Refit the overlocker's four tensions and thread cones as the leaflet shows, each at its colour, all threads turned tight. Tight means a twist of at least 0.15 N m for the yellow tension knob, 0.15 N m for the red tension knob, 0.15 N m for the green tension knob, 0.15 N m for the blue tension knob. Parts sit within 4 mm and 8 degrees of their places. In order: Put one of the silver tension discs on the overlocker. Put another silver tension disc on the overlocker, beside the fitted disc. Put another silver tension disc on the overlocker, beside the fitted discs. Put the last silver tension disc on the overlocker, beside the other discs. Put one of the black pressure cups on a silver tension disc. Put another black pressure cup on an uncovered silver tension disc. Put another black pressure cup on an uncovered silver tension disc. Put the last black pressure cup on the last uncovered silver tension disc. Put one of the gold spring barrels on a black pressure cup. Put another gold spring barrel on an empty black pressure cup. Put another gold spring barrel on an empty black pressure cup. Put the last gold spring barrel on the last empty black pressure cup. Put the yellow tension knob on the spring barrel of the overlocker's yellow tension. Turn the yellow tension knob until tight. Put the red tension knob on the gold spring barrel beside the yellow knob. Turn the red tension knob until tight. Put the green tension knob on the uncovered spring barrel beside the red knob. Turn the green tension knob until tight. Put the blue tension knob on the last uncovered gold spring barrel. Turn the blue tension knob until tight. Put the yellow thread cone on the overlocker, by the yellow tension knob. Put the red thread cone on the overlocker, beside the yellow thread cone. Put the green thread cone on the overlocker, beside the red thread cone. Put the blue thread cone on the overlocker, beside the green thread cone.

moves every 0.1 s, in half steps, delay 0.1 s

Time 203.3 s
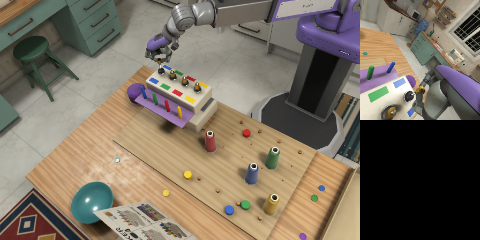C553 R460692464499600500402499522000t517534604i519560604m507533570r492529564l483531557e514645473

R503506500
R502512499
R502514499
R501512502
R502510503
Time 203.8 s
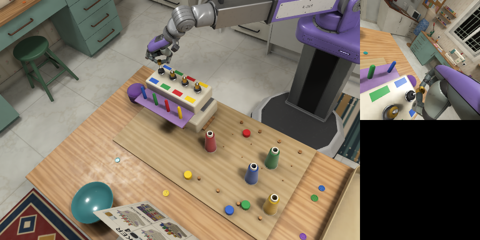C553 R460694464499600500402499522000t517534604i519560604m507533570r492529564l483531557e514647473

R502508503
R501506502
hold
hold
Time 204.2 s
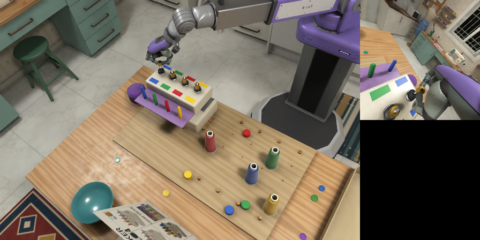C553 R460695464499600500402499522000t517535604i519560604m507533570r492529564l483531557e514648473

hold
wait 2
R501514502
R501528502
R501530502
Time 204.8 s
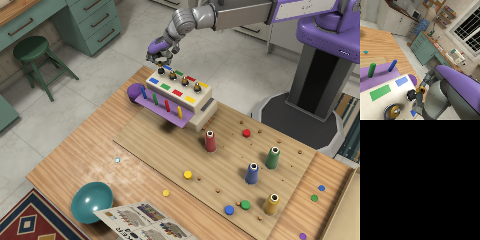C553 R460697464499600500402499522000t517535604i519560604m507533570r492529564l483531557e514650473

R504522502t500504498i501495498r500500499
R504512502t500501499i500498499
Rt500499500i500500499r499500500
Ri500500499r499500500
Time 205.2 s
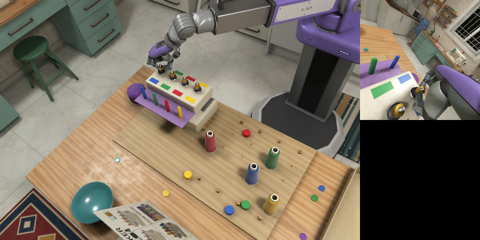C553 R460701464500600500402499522000t517535604i518561605m507533570r492529564l483531557e514653473

R501500502t500498500i500500499r499500500
Ri500501500r500500499
Rt500496500i500502500
Rt500494501i499506501m500500504r500500503l500500504
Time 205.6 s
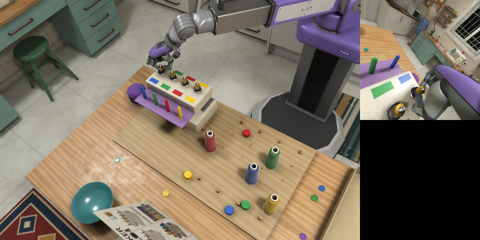C553 R460701464499600500402499522001t517532604i518563605m507533570r492529565l483531557e514653473

Rt500495500m500502509r500501507l500500505
Rr500501505l500501510
Ri500501500m500501506l500500505
Rm500500507r500501503l500500506
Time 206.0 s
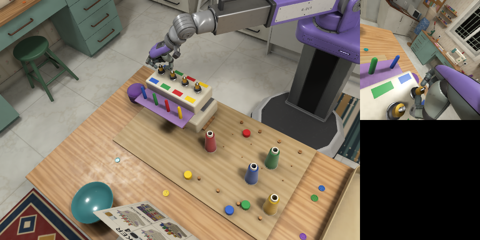C553 R460701464499600500402499522009t517527604i517568605m507534578r492530571l482531564e514653473

Rm500502508r500501503l500501506
hold
Rm500501503r500501503l500501502
Rm499501502r500501503l500501502
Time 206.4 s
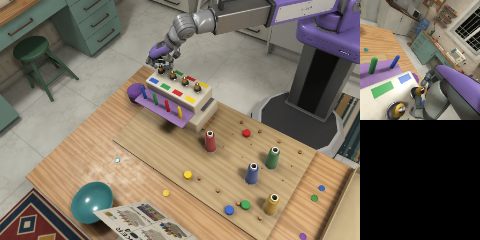C553 R460701464499600500402499522010t517527604i518568605m507536586r492531576l481532569e514653473

R501492502
R501478502l501501502
R501454502
R502432503
R502428503
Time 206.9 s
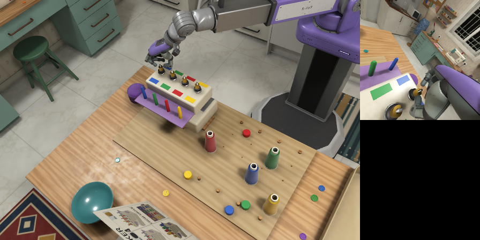C553 R460695464499600500402499522010t517527604i518568605m506536587r492532578l482532570e514646473

R501442502
R501464502
R501484502
hold
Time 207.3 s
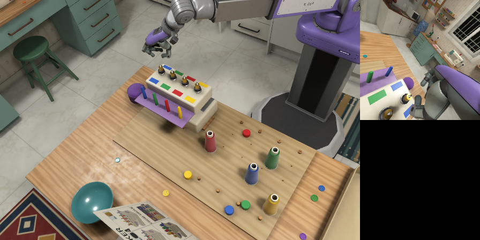C553 R460684464499600500402499522010t517527604i518568605m506536587r492532578l482532570e514638473

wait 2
Rt501498503i499504505m500502503
Rt502488512i500515513m499514520
Rt500476517i502526514m499534533
Rt498469514i504529508m500553531
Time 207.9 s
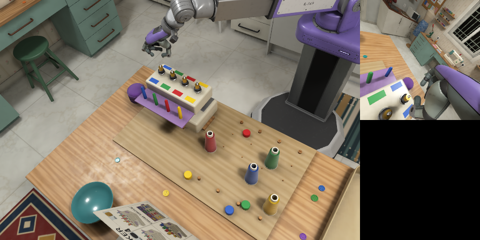C553 R460684464499600500402499522024t519521611i517577614m505542598r492532578l482532570e514638473

Rt498475507i505521502m501555518
Rt499484502i505510500m502536505
Ri503504500m501520500
Rt498497500
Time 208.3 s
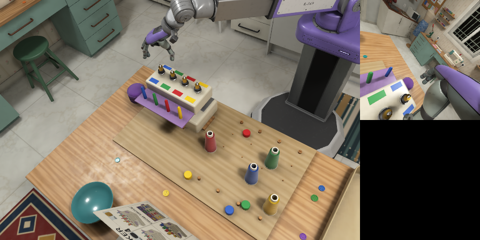C553 R460684464499600500402499522093t517492622i523603619m506600623r492532578l482532570e514638473

R503498500t498501499i500499500m500499499
R504492495t498505500i500496502m500492500
R506484488500496500500t499508500i500493502m500489500
R512484469500490500500t500510500i500491502m500488500
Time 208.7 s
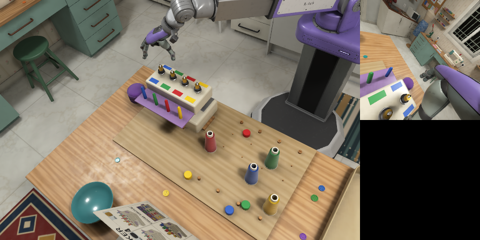C553 R460683463499600500402499522092t515493622i523601620m506599623r492532578l482532570e514637472

R518492447500486500500t500511500i500491502m500489500
R525502424500480500500t500511500i500493502m500489500
R529510408499474498500t500511500i500492501m500489500
R532518399499472498500t500509500i500491501m500489500
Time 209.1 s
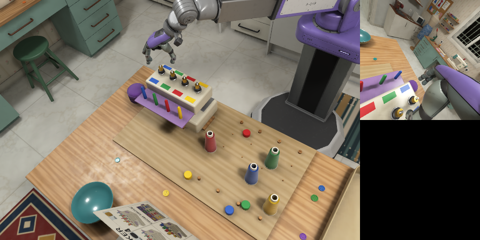C553 R464682451499600501401499510067t515506622i523591622m506585623r492532578l482532570e517637463

R534526395500470500500t500507500i500489500m500495500
R534530392500468500500t500506500i500494500m500496500
R533532393497468500500t500506500i500496500
R529534396497468500500t500505500i500496500
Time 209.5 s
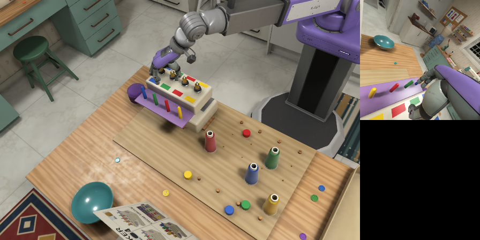C553 R470687430500600501401500489049t515515622i523580623m506577623r492532578l482532570e521641449

R528538397497468500500t500499499m500497499r500499499l500500499
R527540395498468501500t500496500i500499500m500499500r499499500l500500501
R525542396498468501500t500499500i500499500m500501500
R523546398499470498500t500502500m500501500
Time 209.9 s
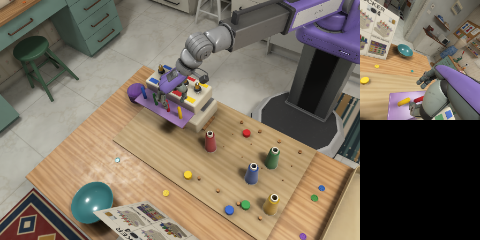C553 R475694408499600501405500468046t515515622i523577623m506575623r491531578l482532570e523648436

R519548398499470498500t500502500i500498500m500499500l501500500
R517554400497470500500t500507499i500496500m500496500r500500497l501500498
R515558404498472501500t500501500i501500500m500501500r500500499l501500500
R514570412497474500500t500501500i500501500m500502500
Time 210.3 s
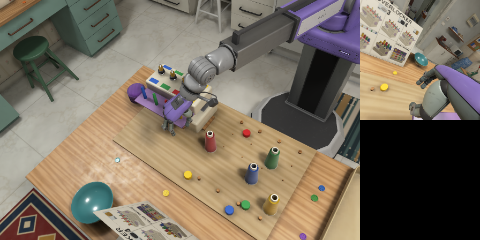C553 R479705387500600501414500449040t515519622i523575623m506574623r491531577l482532570e522656421

R510582423497478500500r500500501
R506594441497484500500
R503598458498488501500
R504592475500492500500
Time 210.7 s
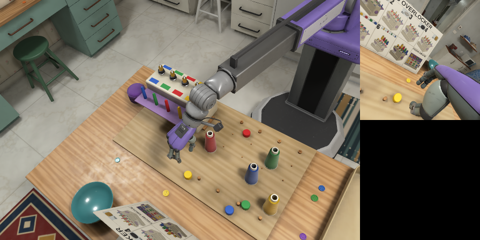C553 R480721373500600500422500438042t515519622i523576623m506576623r491531578l482532570e521671411

R503580488
R502560499
R500542503498500501500
R500524503
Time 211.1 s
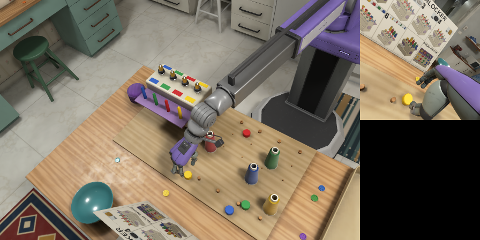C553 R481736370500600501424501435042t515519622i523576623m506576623r491531578l482532571e520683410

R500512503
R501506502
hold
hold
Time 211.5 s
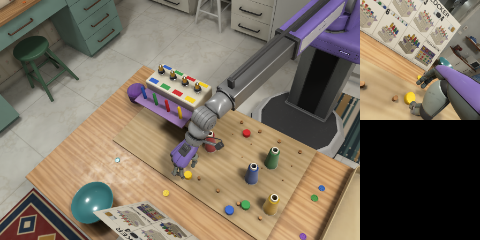C553 R481738370500600500424500435042t515519622i523576623m506576623r491531578l482532571e520684410

hold
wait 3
R500518503
R498536504
R500544503
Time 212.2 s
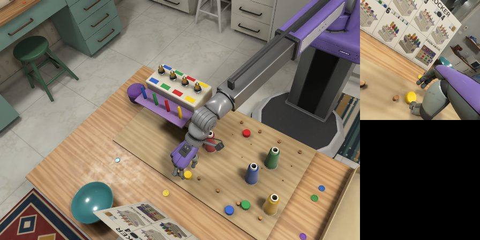C553 R481742370500600500424500435042t515519622i523576623m506576623r491531578l482532571e520687410

R500538503
R501530502
R501520502
R501510502
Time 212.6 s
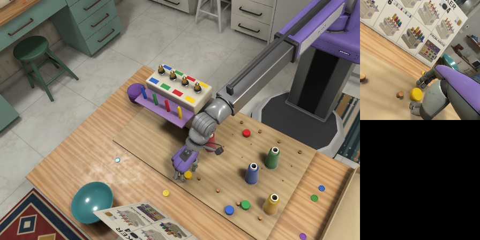C553 R481748370500600500424500435042t515519622i523576623m506576623r491531578l482532571e520693410

R500506503
hold
Rt500504500i500497500m500497500
Rt500505500i500495500m500495500
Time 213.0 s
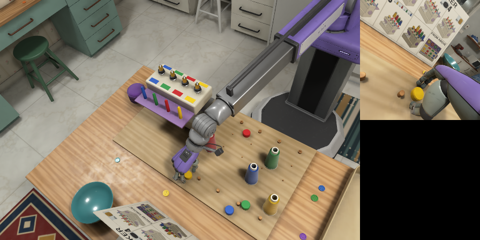C553 R480749370500600500424500435041t515520622i523576623m506576623r491531578l482532571e520693410

Rt500505500
Rt500505500i500495500m500495500
Rt500504500i500495500m500495500
Rt500504500i500495500
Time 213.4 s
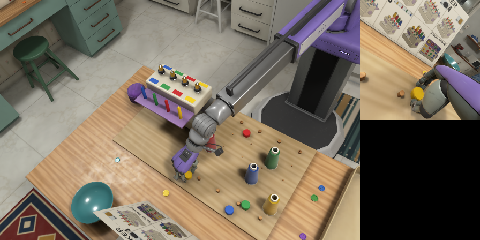C553 R480749370500600500424500435029t515526622i523570623m506570623r491531578l482532571e520693410

Rt500504500i500495500m500495500
Rt500499500m500501500
R501500502t500507498i500497499m500497499r500500499l501500499
Rt501514495i499494498m500494497r500499496l501500497
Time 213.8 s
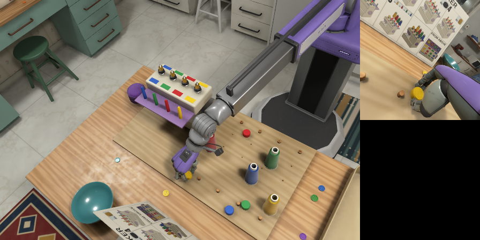C553 R480749370500600500424500435027t515525622i524567623m506568623r491531578l482532570e520693410

Rt502518494i499493498m500492497l502499496
Rt501512496i499494499m500494498r500499496l502499496
Rt501512497i499493499r500499496l502500496
Rr500499496l502500496
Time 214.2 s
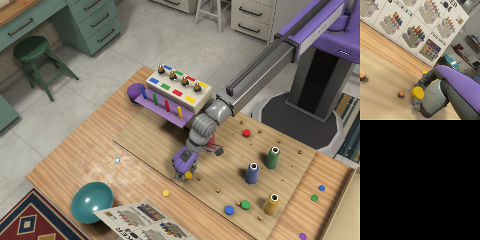C553 R481749370500600500424500435024t515528621i524567623m506568622r491530574l483531565e520693410

Rm500493498r500499496l501499496
Rt502513496r500499496l501499496
Rt502514496i499492498r500499496l500499496
R501498502r500499496
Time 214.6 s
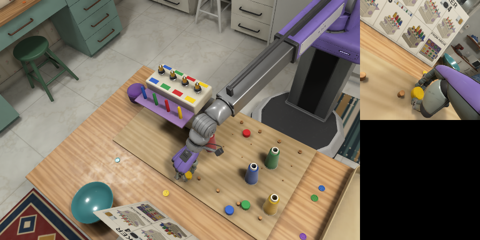C553 R481749370500600500424500435024t515528622i523567623m507567622r492529570l484530560e520693410

R501488502t502515495r500499496l500500498
R501474502r500500496l501501499
R501454504r500500496l501501499
R502436509500498500500t502516495i499491498m499492497
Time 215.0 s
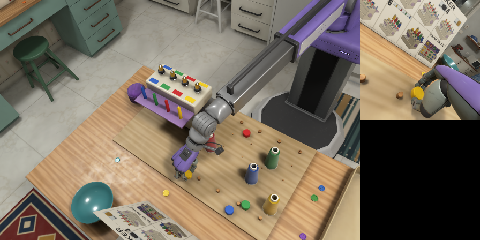C553 R481744370500600500424500435024t515528622i524567623m507567623r492528566l484531557e520689410

R504416519500494500500
R506402531500490500500r500500497
R510400550500486500500
R514408569500480500500t502517494
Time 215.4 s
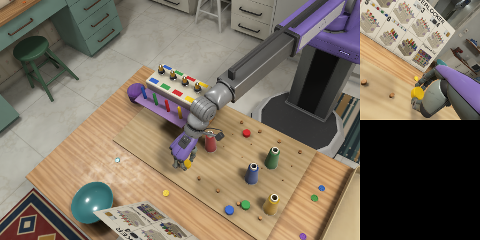C553 R482726376499600500428500431024t515528622i524567623m506567622r492528565l484531557e521673416

R518418584499476498500i499490498r500501498
R521424592500472497500
R520430597502472499500
R521432602502472499500
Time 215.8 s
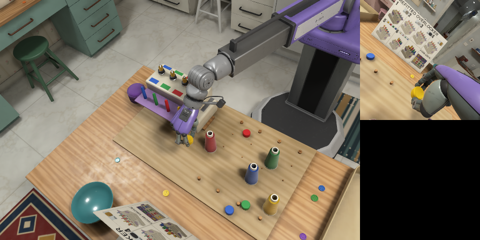C553 R486710393499600500441500419024t516528621i524567623m506567622r492529565l484531557e522660435

R521432599499472498500
R521430599499470498500
R520430597502470499500
R521430599502472499500
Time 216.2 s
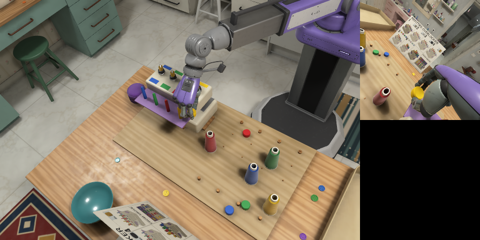C553 R490696412499600500458499409024t516528621i524567623m506567622r492529565l484531557e523648454

R521432599502472499500
R520440597500472497500
R516458585500474497500
R514480572502480499500
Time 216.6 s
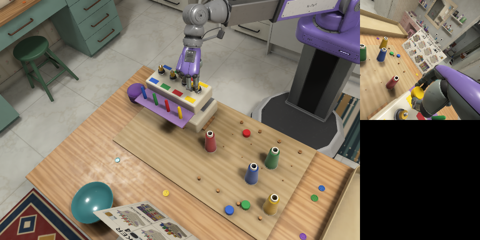C553 R494685428499600500474499403024t516528621i524567623m506567622r492529565l484531557e523640467

R509506546502488499500
R504522519
R501524504
R500516503
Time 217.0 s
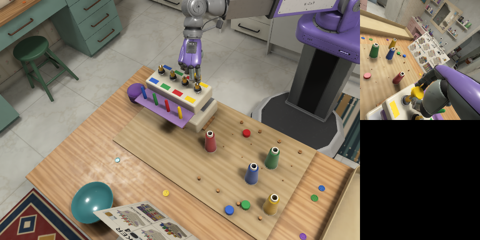C553 R496686435500600500481500402024t516528621i524567623m506567622r492529565l484531557e523640475

hold
hold
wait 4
R502508503
R501516504
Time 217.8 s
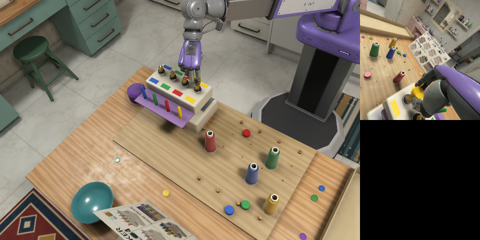C553 R496687436500600500481500402024t516528621i524567623m506567622r492529565l484531557e523641475

R501518504
R501512504
R502508503
R501508502
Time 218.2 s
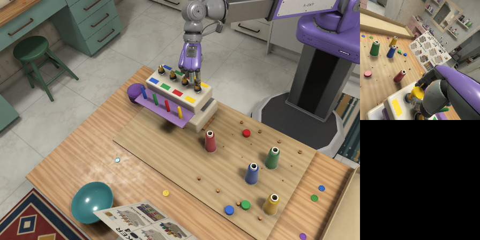C553 R496690436500600500481500402024t516528621i524567623m506567622r492529565l484531557e523644476

R501506502t502516495i498489498
hold
hold
hold
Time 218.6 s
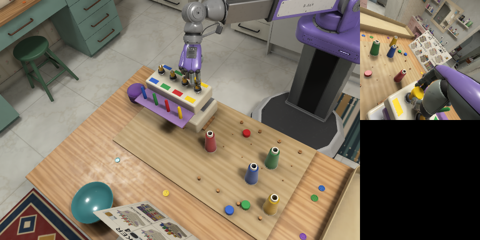C553 R496691436500600500481500402024t516528622i524567623m506567622r492529565l484531557e523644476

R501504502
R501508502
hold
R502504503500504500500
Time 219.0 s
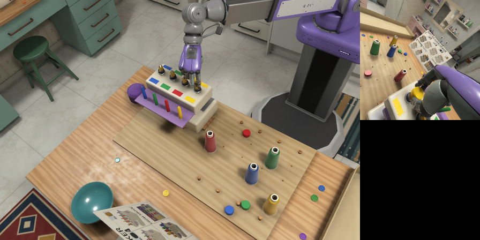C553 R496692436500600500481500402024t515528622i524566623m506567622r492529565l484531557e523645475

R502504503500528500500
R502504503500556500500
R502504503500590500500
R502504503503614500500
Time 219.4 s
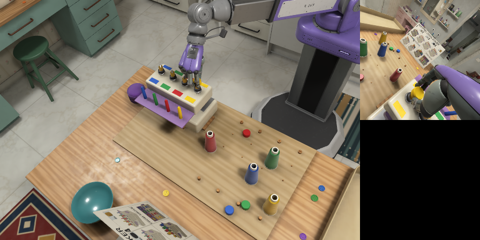C553 R496692436501600500449500414024t515528622i524566623m506567622r492529565l484531557e531645474

R504504502501624502500
R503504500501626502500
R503504500501626502500
R503504500501628502500
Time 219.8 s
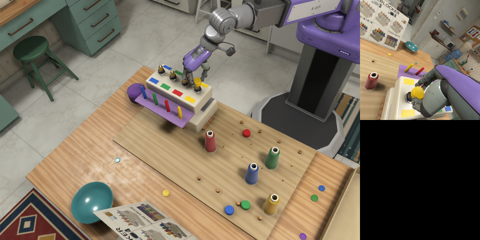C553 R496692436501600500402501482023t515528622i524567623m506567622r492529565l484531557e545646460

R503502500501630502500
R503502500503628500500
R503502500503628500500
R503502500503624500500
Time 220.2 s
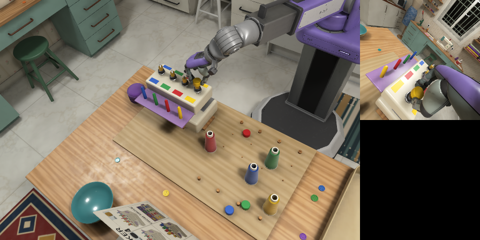C553 R495692436500600499423501564023t515528622i524567623m506567622r492529565l484531557e541645439

R503502500502608499500i498488497m501493498
R501502502503584498500t502512497i498491498m500495499
R501502502502550499500t500504499i499497499m500498499r500500499l500500501
Rt500499500i500501500m499500500r500500501l499500500
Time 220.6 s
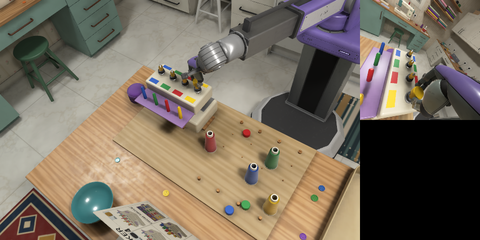C553 R495692436500600500470500595024t516528622i524567623m506567623r492529565l484531557e531644430

Rm500501500r499500500l501500500
R503502500500500497500t500499500i500501500r500500499l501500500
Rt500499500m500501500r500500499l501500500
Rt500497500i500502500m500503500
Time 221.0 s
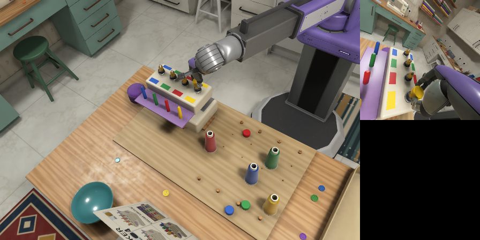C553 R496692435500600500474500596028t515527622i524570623m506569623r492529565l484531556e528644428

Rt500495500i500507500m500507500r500500503l500499504
Rt500495500r499501507l499500508
Ri499504500m500503500r499501505l499500507
Ri499500500r499500503l499502510
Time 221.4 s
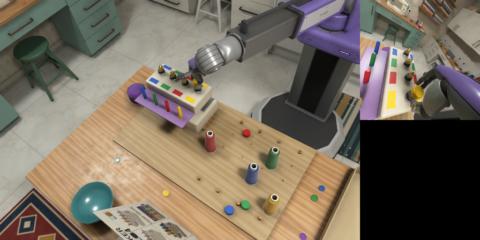C553 R496692435501600500473500596039t515522622i524576623m506575623r492529571l482530562e528645428

Ri500498500m500499500r500501503
Rr500501503
Rr500501503l501501503
Rr500501503l501501502
Rr500501503l501501502
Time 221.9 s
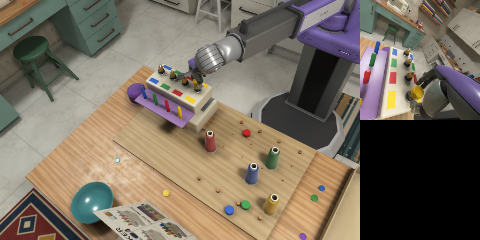C553 R496692435501600500474500596038t515521622i524574623m506574623r492531577l482532569e528644428

hold
hold
R500500503500474500500l500500501
R500500503500446500500
R502500503498416501500
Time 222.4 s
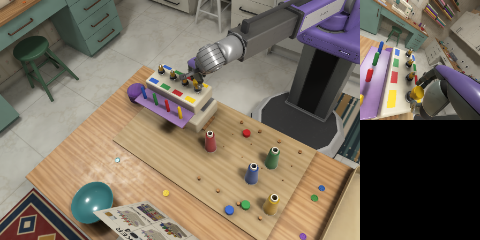C553 R495692435501600500458500591038t515521622i524574623m506574623r492532578l482532571e532645430

R502500503498398501500
R502500503498386501500
R502500503498384501500
R501500502498384501500
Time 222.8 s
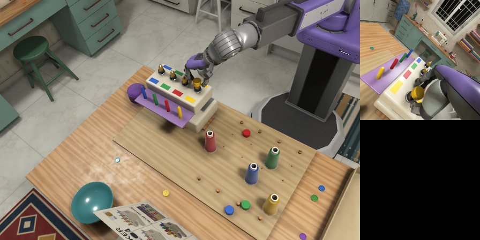C553 R496692435501600501408501539038t515521622i524574623m506574623r492532578l482532571e544645446

R502500503498384501500
R501498504497384502500
R501498504496382501500
R500498503496382501500
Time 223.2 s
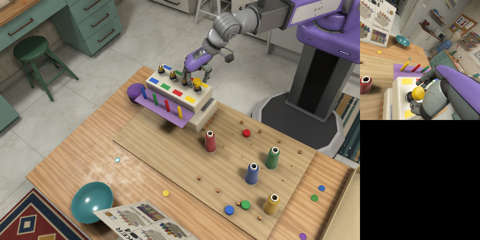C553 R496692435501600501408501461038t515521622i524574623m506574623r492532578l482532571e543646464

R500498503497384500500
R500498503497384500500
R500498503497386500500t500501500i500495499m500499500
R501500504497402500500t500504500i500492499m500496500
